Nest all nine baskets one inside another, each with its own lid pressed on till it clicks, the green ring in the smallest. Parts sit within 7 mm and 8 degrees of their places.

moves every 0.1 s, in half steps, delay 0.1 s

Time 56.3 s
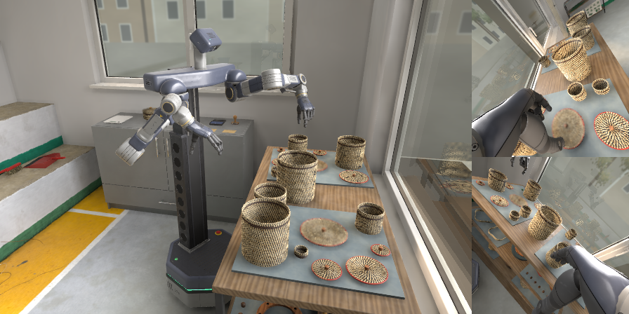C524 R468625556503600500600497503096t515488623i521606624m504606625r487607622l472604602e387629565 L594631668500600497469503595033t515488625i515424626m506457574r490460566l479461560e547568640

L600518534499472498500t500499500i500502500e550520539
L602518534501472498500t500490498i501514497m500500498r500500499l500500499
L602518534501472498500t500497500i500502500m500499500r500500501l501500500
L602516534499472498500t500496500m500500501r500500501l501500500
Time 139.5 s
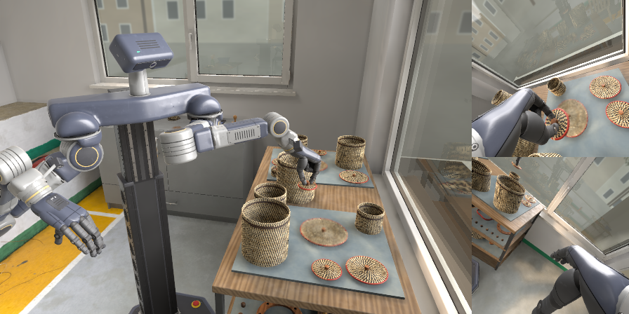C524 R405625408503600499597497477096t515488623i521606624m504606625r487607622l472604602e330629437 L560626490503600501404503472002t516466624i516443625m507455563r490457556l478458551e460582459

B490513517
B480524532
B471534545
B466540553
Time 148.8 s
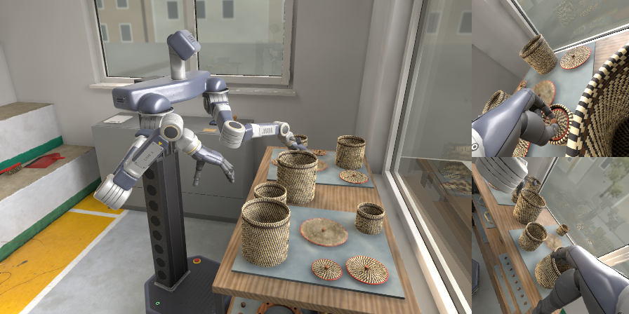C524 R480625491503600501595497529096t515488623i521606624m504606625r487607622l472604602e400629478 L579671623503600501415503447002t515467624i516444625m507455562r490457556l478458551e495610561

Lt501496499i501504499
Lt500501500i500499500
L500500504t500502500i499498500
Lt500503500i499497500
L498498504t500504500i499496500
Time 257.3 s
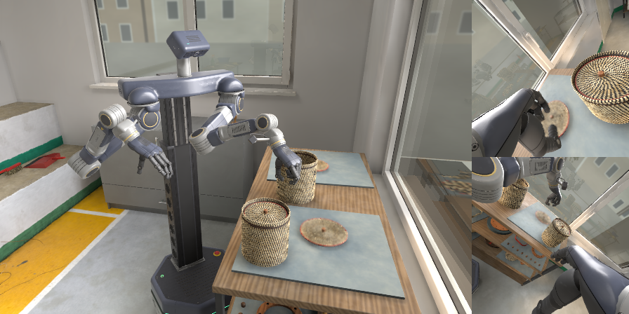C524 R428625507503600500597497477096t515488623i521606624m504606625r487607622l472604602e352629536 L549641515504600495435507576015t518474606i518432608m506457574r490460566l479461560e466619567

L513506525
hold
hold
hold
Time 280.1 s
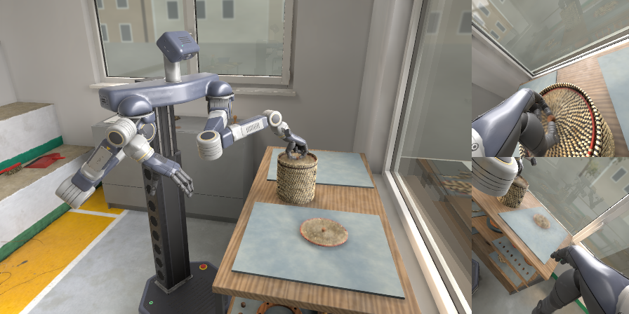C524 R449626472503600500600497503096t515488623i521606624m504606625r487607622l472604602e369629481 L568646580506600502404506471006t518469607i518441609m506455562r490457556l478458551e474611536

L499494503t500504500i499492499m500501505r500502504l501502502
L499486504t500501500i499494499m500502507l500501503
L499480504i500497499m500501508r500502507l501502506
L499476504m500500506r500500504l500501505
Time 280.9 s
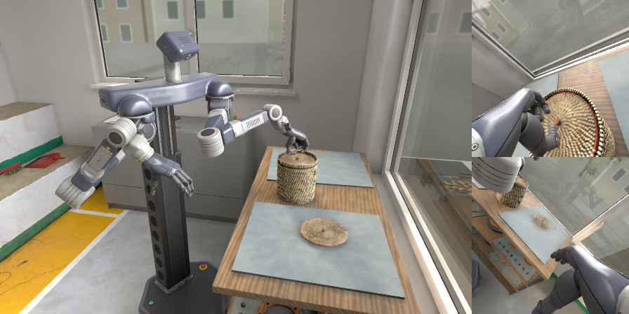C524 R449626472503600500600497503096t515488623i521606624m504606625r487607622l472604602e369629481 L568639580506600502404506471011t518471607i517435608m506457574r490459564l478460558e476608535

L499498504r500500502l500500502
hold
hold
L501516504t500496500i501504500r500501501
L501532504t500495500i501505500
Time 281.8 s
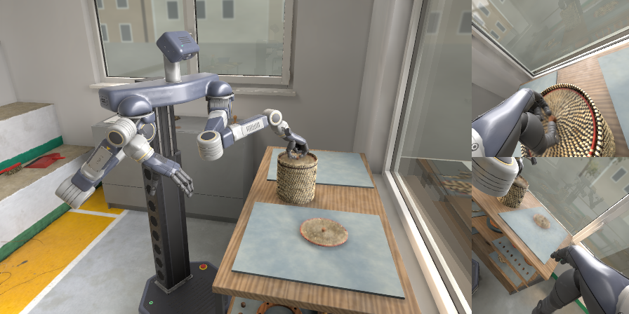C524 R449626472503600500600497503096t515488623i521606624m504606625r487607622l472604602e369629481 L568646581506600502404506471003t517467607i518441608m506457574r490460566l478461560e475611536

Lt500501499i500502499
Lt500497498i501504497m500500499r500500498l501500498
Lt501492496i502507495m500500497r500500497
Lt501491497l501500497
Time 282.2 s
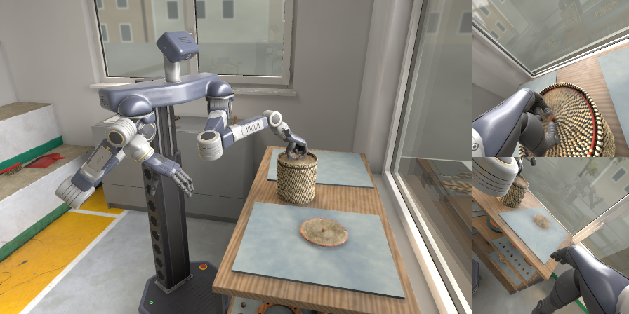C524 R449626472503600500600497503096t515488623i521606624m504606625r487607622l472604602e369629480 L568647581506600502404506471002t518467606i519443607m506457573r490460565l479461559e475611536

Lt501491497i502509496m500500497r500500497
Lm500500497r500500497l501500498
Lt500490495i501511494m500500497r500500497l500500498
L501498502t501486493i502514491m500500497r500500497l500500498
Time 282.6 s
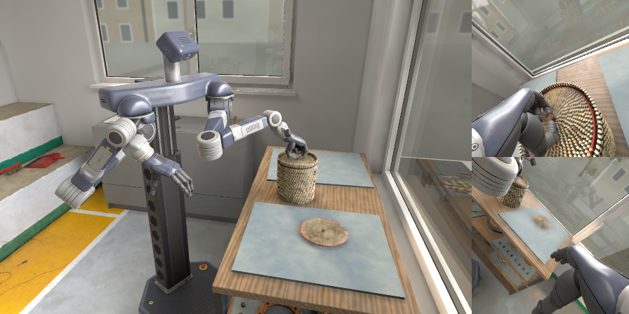C524 R449625472503600500600497503096t515488623i521606624m504606625r487607622l472604602e369629480 L568647581506600502404506471002t518466606i520443608m506457569r490460562l479460556e475611536

L501494502t501486492i502515490m500500497r500500497l500500498
L501492502t502485492m500500497l500499498
L500492500i504516490m500500497r500499498l500499498
L498494501t502484491r500499498l500499498
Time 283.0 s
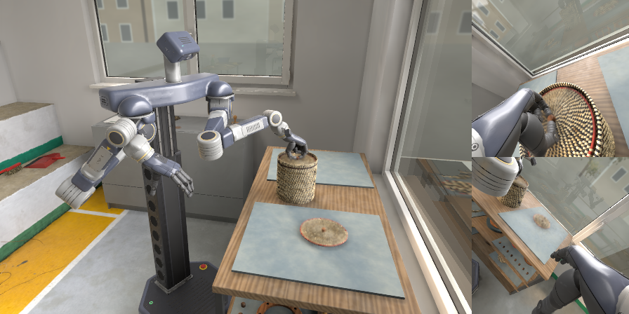C524 R449626472503600500600497503096t515488623i521606624m504606625r487607622l472604602e369629480 L568646581505600502404506471001t518466607i518443608m506457566r490460559l479460553e475611536

L498498501i503515490m500499498l500499498
L499502503
L501504502t501488494i502512493r500499499
L501502502t500496498i500504498r500499500
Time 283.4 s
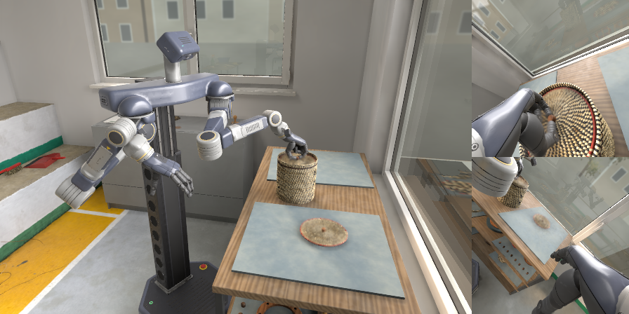C524 R449625472503600500600497503096t515488623i521606624m504606625r487607622l472604602e369629481 L568646581506600502404506471002t518466607i519443609m506456563r490459557l478459551e474612536

Lt499501500i498500500m500501501r500500501l500501501
Lt499502500i494498500
L499500503t500504501i498497499
L499498504t501505501i499496500
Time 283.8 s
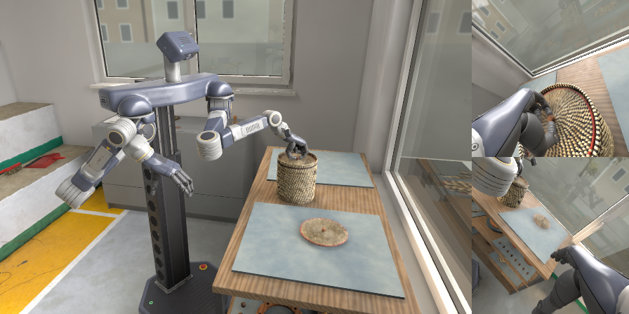C524 R449626471503600500600497503096t515488623i521606624m504606625r487607622l472604602e369629480 L568646580506600502404506471004t517468607i519442609m507457564r491459558l478460552e474611536

L499494504t500507501i498492499m500500505r500500503l500500503
L499488504t500506499i499494499m500500506r500501504
L499480503t500500499m500500506l500501502
L499476503t500497499m500500505l501502503
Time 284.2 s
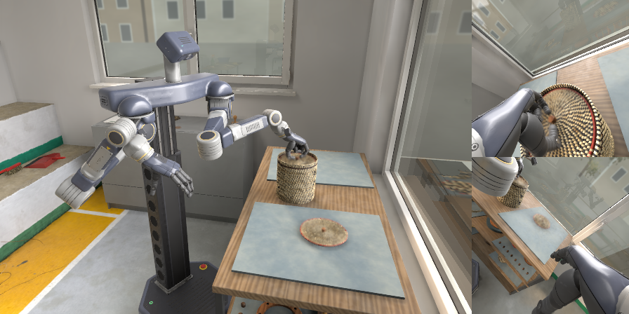C524 R449625472503600500600497503096t515488623i521606624m504606625r487607622l472604602e369629480 L568644580506600502404506471014t517475607i517435608m507457569r491460561l478460555e475610536

L501476504i500501500m500500504r500500502l501501503
L501480504l501501503
L501488502r500500502
Lr499500502l500500502
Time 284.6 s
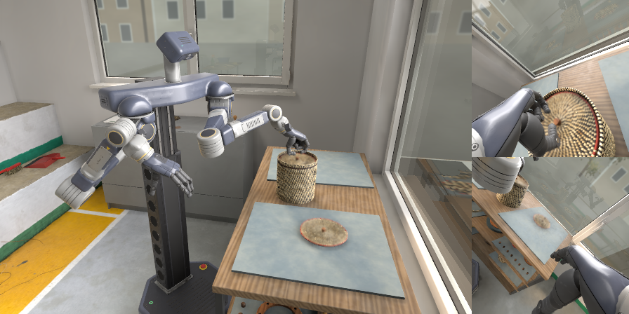C524 R449626472503600500600497503096t515488623i521606624m504606625r487607622l472604602e369629480 L568640580506600502404506471011t517472606i517435608m507457573r491460563l479461558e476608535

hold
Lr500500502
hold
L501496502t500503500i500497500
L503478489
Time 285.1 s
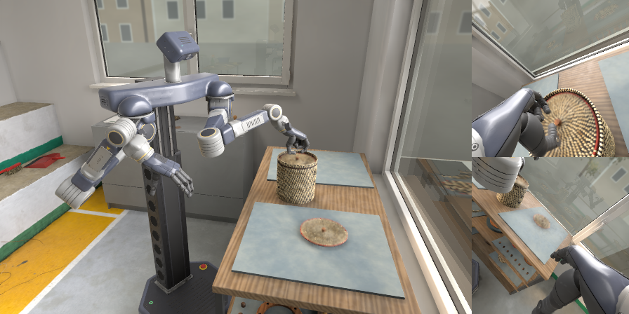C524 R449626472503600500600497503096t515488623i521606624m504606625r487607622l472604602e369629480 L568639580506600502404506471011t517472606i517435608m507457574r490460566l479461560e476608535

L506464471
L510470438m500500501e481486500
L515484407e473498502
L520494395e482508503
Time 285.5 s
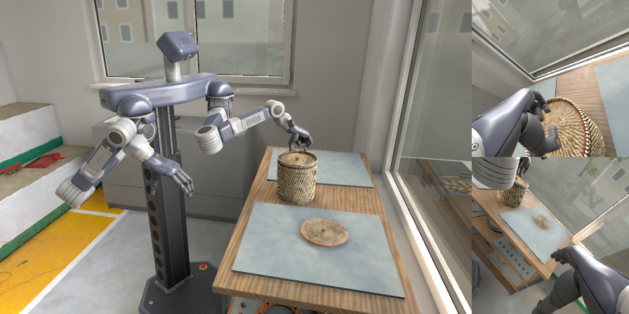C524 R449626472503600500600497503096t515488623i521606624m504606625r487607622l472604602e369629480 L570634567506600502404506471014t517474606i517432608m507457574r491460566l479461560e472606535

L520502395e490512503
L519518398e497516503
L518536402e501522504
L517554413
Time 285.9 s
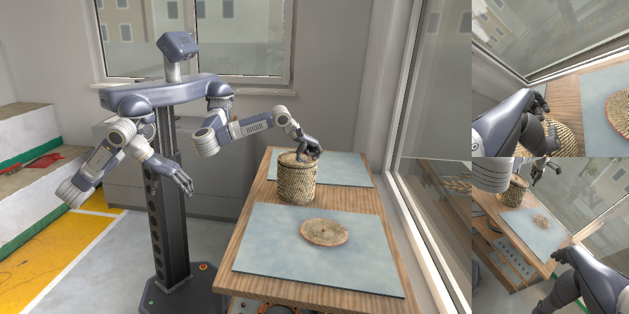C524 R449626472503600500600497503096t515488623i521606624m504606625r487607622l472604602e369629480 L575637543506600502404506471015t517474606i517432608m507457574r491460566l479461560e471609536

L516568422
L515576426
L515578426
L513578427e525526507
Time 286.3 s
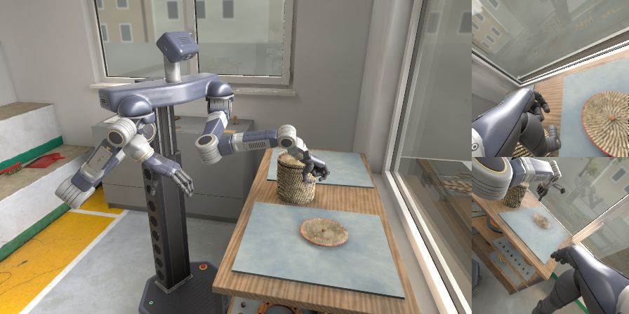C524 R449625472503600500600497503096t515488623i521606624m504606625r487607622l472604602e369629480 L578654526506600502404506471015t517474606i517432608m507457574r491460566l479461560e475618538

L513576427e531520505
L513576427e540522507
L514574429e549520508
L511560442
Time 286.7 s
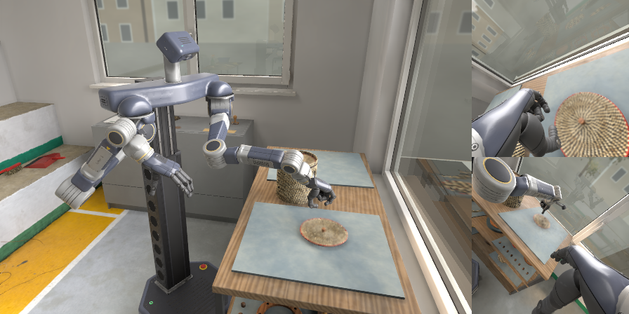C524 R449625472504600500600496503096t515488623i521606624m504606625r487607622l472604602e369629480 L581671509506600502404506471015t517474606i517432608m507457574r491460566l479461560e483622539

L508544460
L502522480
hold
L499498503
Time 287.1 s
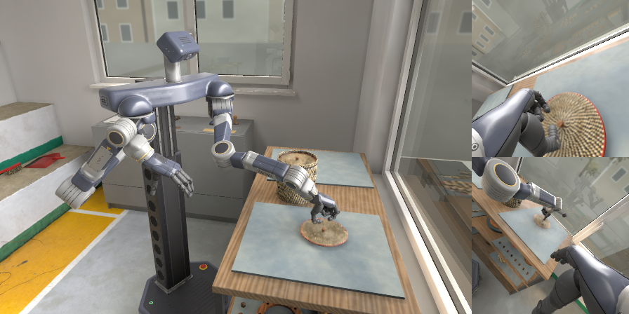C524 R449626472503600500600497503096t515488623i521606624m504606625r487607622l472604602e369629481 L582677503506600502404506471015t517474606i517432608m507457574r491460566l479461560e488623540

hold
hold
hold
hold
hold
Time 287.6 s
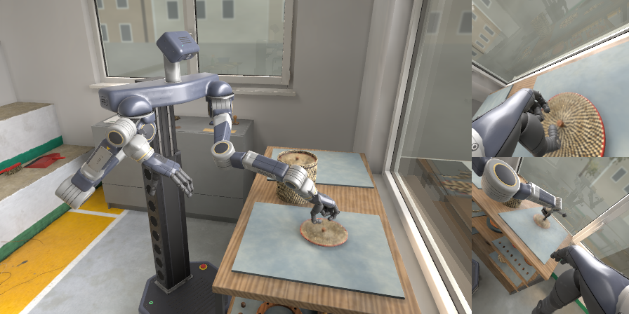C524 R449626472503600500600497503096t515488623i521606624m504606625r487607622l472604602e369629481 L582677503506600502404506471015t517474606i517432608m507457574r491460566l479461560e488623540

L501496502
hold
hold
hold
L501514502
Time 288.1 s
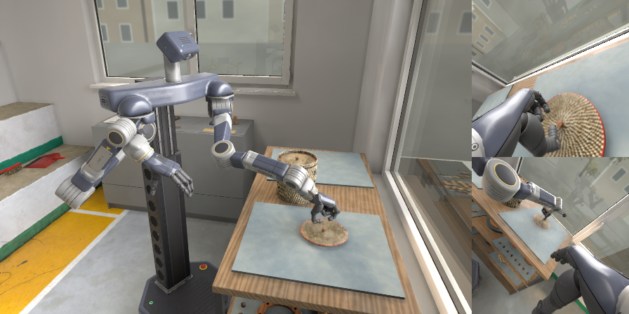C524 R449626472503600500600497503096t515488623i521606624m504606625r487607622l472604602e369629481 L582677503506600502404506471015t517474606i517432608m507457574r491460566l479461560e488623540

L501530504t500496500i500504500
L501536504t500495500i500505500
L501532504i500505500
L501530502i501505500
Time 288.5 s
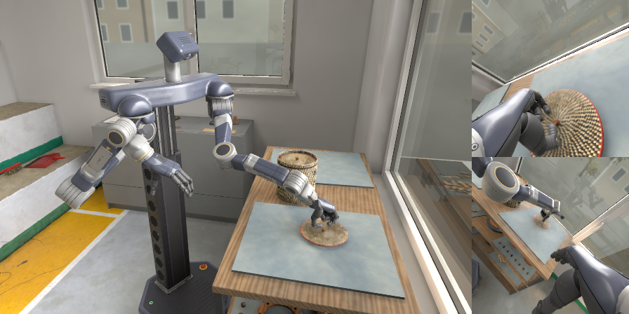C524 R449626472503600500600497503096t515488623i521606624m504606625r487607622l472604602e369629481 L583684503506600502404506471008t517470606i518436608m507457574r491460566l479461560e490626542

L499526504i501505500
L499514504t500499500i501505500
Lt500497500i500505500
Lt500496500i500505500
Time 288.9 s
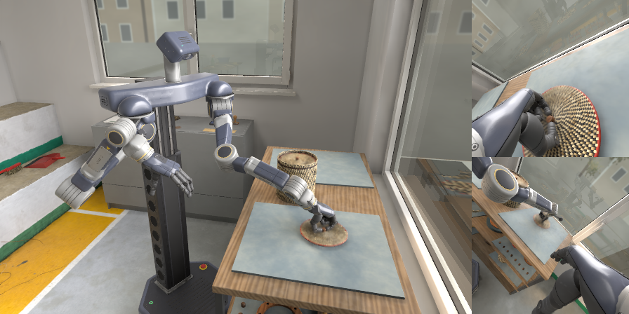C524 R449625472504600500600496503096t515488623i521606624m504606625r487607622l472604602e369629481 L582687503506600502404506471004t517468606i519442608m507457574r491460566l479461560e491628543

Lt500499500i500501499
Lt501497498i501504497m500500498r500499498l500499499
Lt501493496i502507495m500500497r500500497l501500497
L499502503t501492496i502508495m500500497
Lt501491496i502510495m500500497r500500497l501500497
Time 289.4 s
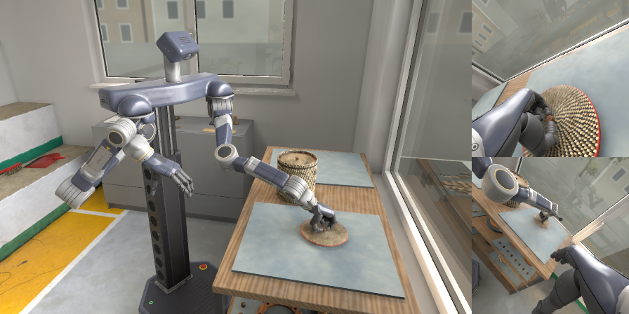C524 R449626472503600500600497503096t515488623i521606624m504606625r487607622l472604602e369629481 L583687503506600502404506471002t518467606i519442608m507457572r491460564l479461558e491628543

L499496503i501511495m500500497r500500497l501500497
L500476506500498500500t500490495i501511494m500500497e494488494
L498452513500496500500m500500497r499500497l500500498e484480488
L494426529500494500500m500500497l500500498e472474485
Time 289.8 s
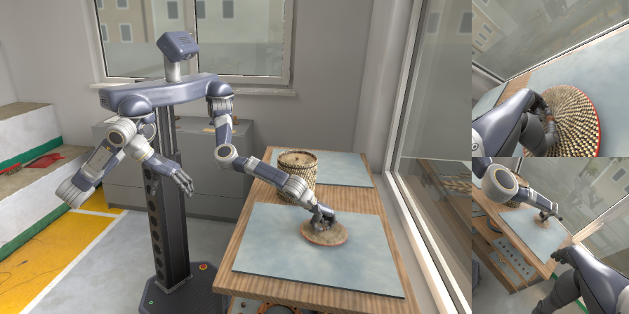C524 R449626471503600500600497503096t515488623i521606624m504606625r487607622l472604602e369629480 L583684504506600502405506470002t518466606i518443608m507457569r491460561l480461555e489626541

L492412542500492500500m500500497r500499497e468472485
L491408551500490500500m500500497r500499498l500499498e469470487
L492410555500490500500e473470487
L492410555500492500500m500499498r499499499e479468488
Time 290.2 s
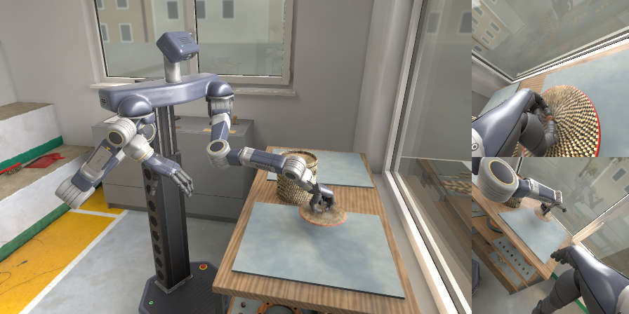C524 R449625472503600500600497503096t515488623i521606624m504606625r487607622l472604602e369629480 L581665513506600502407506464002t518466606i518443608m507457565r490460558l479460552e482619538

L492410557501492502500e482464489
L492410557502490499500r500499499l500499499e488462489
L491414557502490499500
L488424571500490500500
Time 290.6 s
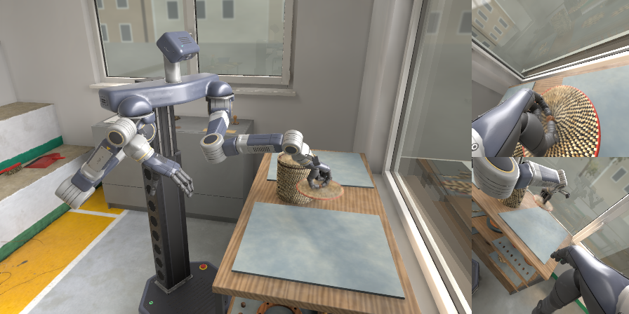C524 R449626472503600500600497503096t515488623i521606624m504606625r487607622l472604602e369629480 L579646525506600502410506458002t518466606i518443608m507456564r490459557l478459552e478612536

L486440584500490500500m500499499r500498499l500499499
L485464595500492500500
L485482601501492502500e489494499
L484492603501490502500e494496500
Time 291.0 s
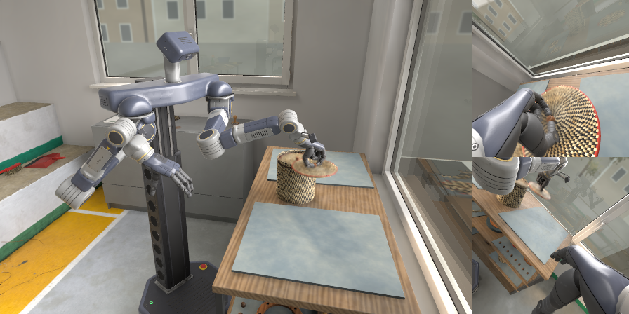C524 R449626472503600500600497503096t515488623i521606624m504606625r487607622l472604602e369629480 L576635543506600502412506452003t518466606i518443608m507455563r490457556l478458550e475609536

L484494603500490500500e494498500
L484494605502490499500e502498499
L483494606502490499500e506496498
L483494606500492500500
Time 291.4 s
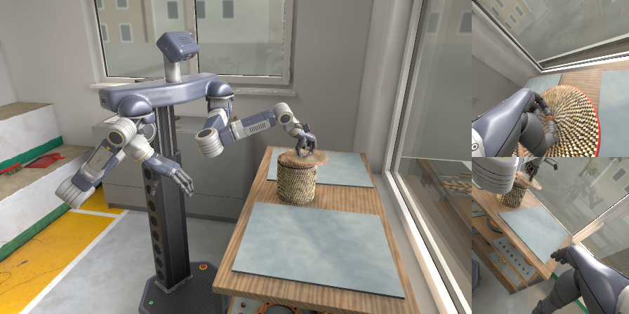C524 R449626472503600500600497503096t515488623i521606624m504606625r487607622l472604602e369629480 L572634565505600503416506446003t518466606i518443608m507455563r490457556l478458550e475608535

L483494601500492500500
L488494583502492499500
L491496559500494500500
L496498533
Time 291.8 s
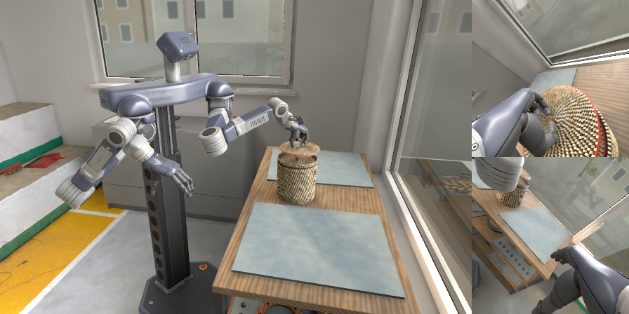C524 R449625472503600500600497503096t515488623i521606624m504606625r487607622l472604602e369629480 L569632585505600503419506441003t518466606i518443608m507455563r490457556l478458550e480607535

hold
hold
hold
hold
